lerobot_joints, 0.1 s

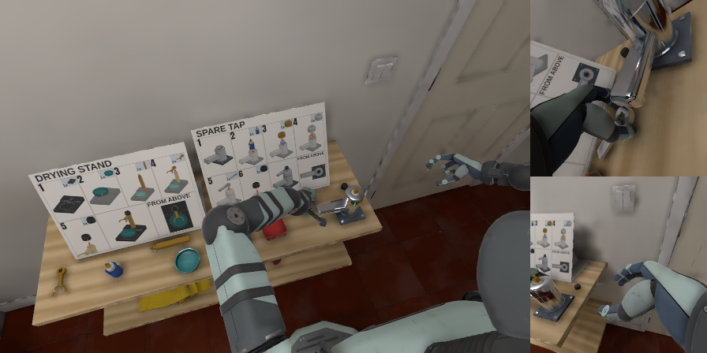R joints 149 105 35 100 44 -21 -56, 459 -389 169, 13 76 -64, 99 -17 1, 50, tips 13 8 104, 20 71 105, 5 71 105, -8 34 55. L joints 94 10 53 84 23 13 -57, 538 -30 12, 0 0 -100, -76 66 0, 41, tips 13 -15 104, 20 -69 105, 5 -69 104, -8 -34 54. Torso joints 778. Base. Camera 109 218 909, 55 -13 -83, -28 -96 -3
{"right_j1.pos": 148.6, "right_j2.pos": 105.2, "right_j3.pos": 34.6, "right_j4.pos": 100.5, "right_j5.pos": 43.9, "right_j6.pos": -20.7, "right_j7.pos": -56.2, "right_grip.pos": 62, "right_thumb_x.pos": 12.5, "right_thumb_y.pos": 8.3, "right_thumb_z.pos": 104.1, "right_index_x.pos": 20.0, "right_index_y.pos": 70.6, "right_index_z.pos": 105.0, "right_middle_x.pos": 5.4, "right_middle_y.pos": 70.6, "right_middle_z.pos": 105.1, "right_ring_x.pos": -8.0, "right_ring_y.pos": 33.7, "right_ring_z.pos": 55.1, "left_j1.pos": 94.4, "left_j2.pos": 9.8, "left_j3.pos": 52.8, "left_j4.pos": 84.4, "left_j5.pos": 23.5, "left_j6.pos": 13.3, "left_j7.pos": -56.9, "left_grip.pos": 51, "left_thumb_x.pos": 13.1, "left_thumb_y.pos": -15.5, "left_thumb_z.pos": 103.9, "left_index_x.pos": 19.6, "left_index_y.pos": -69.2, "left_index_z.pos": 104.9, "left_middle_x.pos": 5.3, "left_middle_y.pos": -69.2, "left_middle_z.pos": 104.3, "left_ring_x.pos": -8.3, "left_ring_y.pos": -34.2, "left_ring_z.pos": 54.4, "t1.pos": 777.9, "forward.pos": 0.0, "left.pos": 0.0, "turn_left.pos": 0.0}

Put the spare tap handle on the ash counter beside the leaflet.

{"right_j1.pos": 148.5, "right_j2.pos": 105.3, "right_j3.pos": 34.9, "right_j4.pos": 100.6, "right_j5.pos": 44.1, "right_j6.pos": -20.6, "right_j7.pos": -56.2, "right_grip.pos": 61, "right_thumb_x.pos": 12.6, "right_thumb_y.pos": 8.1, "right_thumb_z.pos": 104.1, "right_index_x.pos": 19.9, "right_index_y.pos": 70.8, "right_index_z.pos": 105.0, "right_middle_x.pos": 5.4, "right_middle_y.pos": 70.7, "right_middle_z.pos": 105.2, "right_ring_x.pos": -8.1, "right_ring_y.pos": 33.7, "right_ring_z.pos": 55.1, "left_j1.pos": 96.1, "left_j2.pos": 10.1, "left_j3.pos": 53.3, "left_j4.pos": 85.7, "left_j5.pos": 24.9, "left_j6.pos": 12.8, "left_j7.pos": -55.9, "left_grip.pos": 11, "left_thumb_x.pos": 14.1, "left_thumb_y.pos": -35.5, "left_thumb_z.pos": 99.9, "left_index_x.pos": 18.6, "left_index_y.pos": -56.2, "left_index_z.pos": 103.9, "left_middle_x.pos": 5.3, "left_middle_y.pos": -57.2, "left_middle_z.pos": 103.3, "left_ring_x.pos": -8.3, "left_ring_y.pos": -34.0, "left_ring_z.pos": 51.9, "t1.pos": 777.8, "forward.pos": 0.0, "left.pos": 0.0, "turn_left.pos": 0.0}
